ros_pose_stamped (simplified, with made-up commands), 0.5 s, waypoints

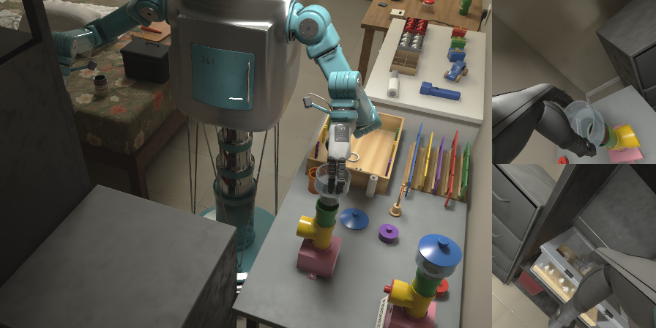R 360 -423 272, 0 0 -100, 100 0 0, 96, tips 15 -12 123, 21 106 124, 4 106 125. L 406 391 327, 0 1 -100, -97 -26 0, 78, tips 16 0 126, 22 -92 126, 4 -93 126. Base. Camera 1321 453 1112, -73 -23 -64, -31 95 2
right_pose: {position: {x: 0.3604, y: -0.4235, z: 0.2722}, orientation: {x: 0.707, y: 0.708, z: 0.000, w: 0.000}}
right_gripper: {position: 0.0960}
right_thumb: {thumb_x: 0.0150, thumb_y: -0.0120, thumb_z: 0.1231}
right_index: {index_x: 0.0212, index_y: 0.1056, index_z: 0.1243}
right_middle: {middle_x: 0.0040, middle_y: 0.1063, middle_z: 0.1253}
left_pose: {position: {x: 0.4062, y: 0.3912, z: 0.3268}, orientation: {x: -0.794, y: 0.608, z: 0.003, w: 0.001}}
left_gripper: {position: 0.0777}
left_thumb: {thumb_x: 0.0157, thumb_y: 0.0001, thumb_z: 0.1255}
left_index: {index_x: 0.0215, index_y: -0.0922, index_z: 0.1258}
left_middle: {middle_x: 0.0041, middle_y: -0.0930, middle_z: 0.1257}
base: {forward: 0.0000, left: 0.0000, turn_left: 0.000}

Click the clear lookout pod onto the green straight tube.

right_pose: {position: {x: 0.3603, y: -0.4235, z: 0.2720}, orientation: {x: 0.707, y: 0.707, z: 0.000, w: 0.000}}
left_pose: {position: {x: 0.4069, y: 0.3905, z: 0.3222}, orientation: {x: -0.794, y: 0.608, z: -0.001, w: 0.001}}
left_gripper: {position: 0.0632}
left_thumb: {thumb_x: 0.0186, thumb_y: -0.0450, thumb_z: 0.1214}
left_index: {index_x: 0.0202, index_y: -0.0608, index_z: 0.1228}
left_middle: {middle_x: 0.0041, middle_y: -0.0758, middle_z: 0.1236}
base: {forward: 0.0000, left: -0.0001, turn_left: 0.000}
